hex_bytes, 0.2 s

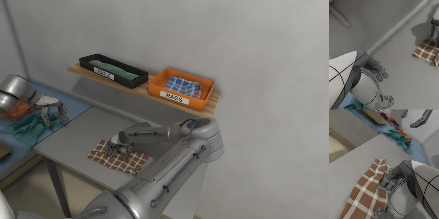R -142 735 616, -3 100 1, -93 -3 37, 50, tips 13 17 134, 25 83 135, 7 83 135, -11 84 132. L -436 600 677, -2 100 -6, -54 -6 -84, 42, tips 14 -22 134, 25 -80 135, 7 -80 135, -12 -80 131. Base. Camera 752, 7 57 82, 99 -13 0

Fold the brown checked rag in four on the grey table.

8018008088008008008717FD80D806800800800800800800800800800800800800800800800980800800800800800800800800800800800800800800800
